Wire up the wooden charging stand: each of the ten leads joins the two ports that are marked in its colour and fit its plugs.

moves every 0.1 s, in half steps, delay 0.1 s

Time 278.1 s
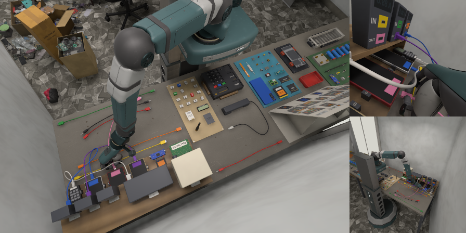C568 R438715275509593465408494462001t516535606i519557610m507545562e480587330

R496498508t505522486i505478483
R496498505500500500500t504519489i504481486m500500499
Rt503515492i503484489
Rt503512494i502487492
hold
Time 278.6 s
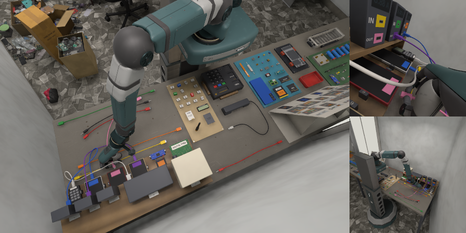C568 R438715275508593465408494462001t516535607i520556610m507545561e480586330

Rm500500501
hold
hold
hold
hold
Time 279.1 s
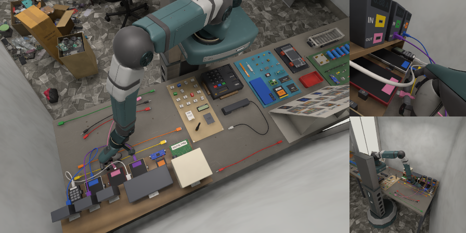C568 R438715276508593465408494462000t516535607i524555610m507545562e480586330

hold
hold
R497494520500502500500
R492486539500506500500
R487470552500508500500
R482456559502510499500
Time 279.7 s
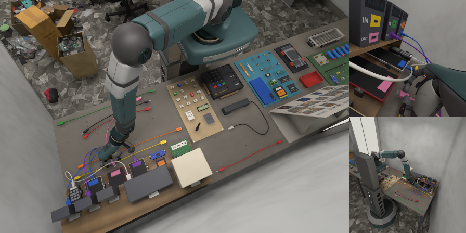C568 R436713281507593465407494465000t516535607i524555610m507545562e478582333

R469444558503512498500t503514493i497487491
R455442556503514498500t504516491i498485489
R436450551502516499500t504518489i499483487
R420460543502516499500
R409470538503516498500t503514492i503486490m500500499
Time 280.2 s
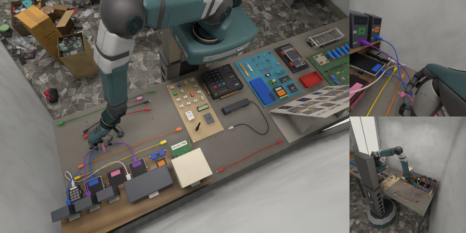C568 R424699296504594465403495477001t516534607i519556610m507545562e474570344

R406480535502516496500t502513493i502487491
R406500528502514499500i503487491m499500500
R406522521502512499500t502515491i503486490m500500501
R410542513502510499500i502486491
R415556506502508499500t503517489i504484489
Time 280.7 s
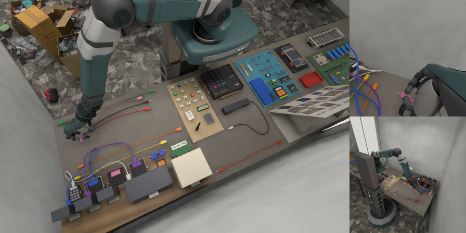C568 R399699302502594467401499489002t516534608i518556609m506545562e466579350

R422564503502506499500t503520488i504482488
R430564503500506500500t503522486i504480486
R448564501t504524484i505479484
R468560501t504525482i505477481
R484550502
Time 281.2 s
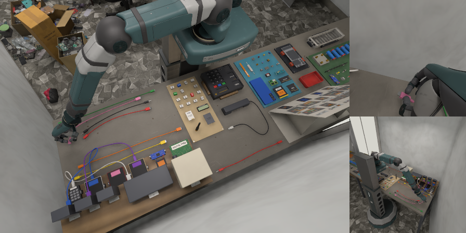C568 R381716303502595467400500494001t516534608i519556610m507545563e462604352

R494536502500500500500
R498520501t503524483i504478482
Rt503520487i504481486m500500499
Rt502517489i503483488
R503508500500500500500t502520488i503481486
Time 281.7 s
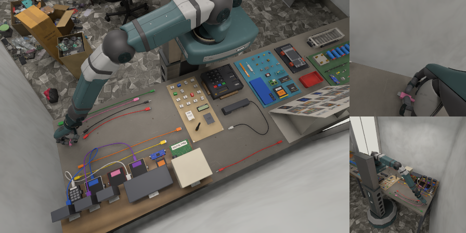C568 R380721303502595467400500494001t515534607i519556610m507545562e462610352

Rt503522486i504479484
Rt502518489i503483488
Rt501506497i501494497
Rt500499500i500501500
Rt500496500i499503500
Rt499494501i499506500
